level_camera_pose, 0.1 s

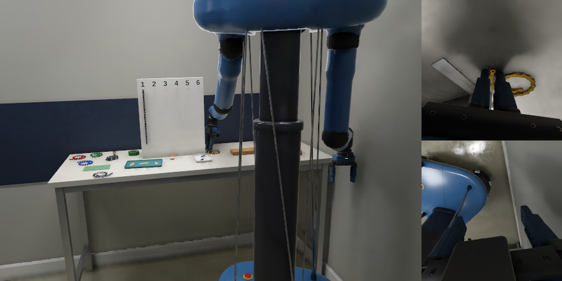R 630 556 1488, -4 99 -15, 99 5 11, 94. L -21 482 1880, -16 94 -30, 88 0 -47, 13. Base. Camera 1283, 0 23 97, 100 2 0
R658639622496599485599505511094 L495620720484594470588500453013 B500500500

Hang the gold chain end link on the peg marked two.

L495621720484594470588500453013
